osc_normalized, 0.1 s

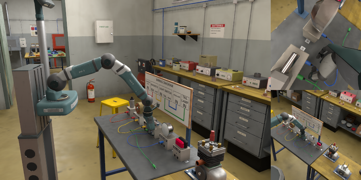R 644 46 844, -7 59 -80, 19 -78 -59, 19, tips 16 23 106, 17 71 108, 6 44 68. Base. Camera 479 -1338 1521, 5 96 -27, 100 -5 0

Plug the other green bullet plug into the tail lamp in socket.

[-0.010, -0.157, 0.028, -0.042, -0.086, 0.185, 0.63, 0.000, 0.000, 0.000, 0.000, 0.000, 0.000, 0.000, 0.000, 0.007, 0.000, 0.000, 0.000]
